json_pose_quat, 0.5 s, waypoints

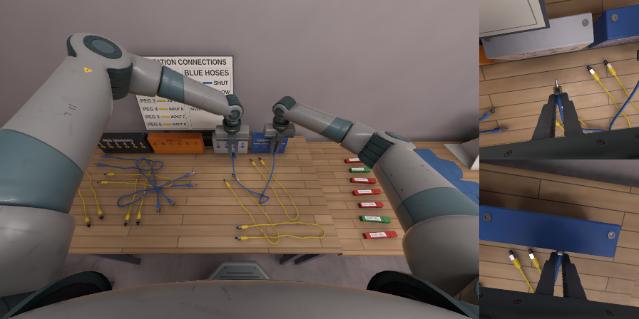R 681 -174 61, 2 0 -100, -1 -100 0, 12. L 620 28 102, 1 1 -100, 0 -100 -1, 12. Base. Head 0 52. Camera 132 -1 701, 61 0 -79, 0 -100 0
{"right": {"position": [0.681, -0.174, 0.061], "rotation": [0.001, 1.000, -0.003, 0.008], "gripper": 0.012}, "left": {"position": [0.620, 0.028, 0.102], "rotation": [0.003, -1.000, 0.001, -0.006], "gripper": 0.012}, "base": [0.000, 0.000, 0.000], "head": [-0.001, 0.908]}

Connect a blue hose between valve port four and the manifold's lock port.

{"right": {"position": [0.700, -0.174, 0.062], "rotation": [0.001, 1.000, -0.002, 0.006], "gripper": 0.000}, "left": {"position": [0.620, 0.028, 0.103], "rotation": [0.003, -1.000, 0.001, -0.005], "gripper": 0.000}}
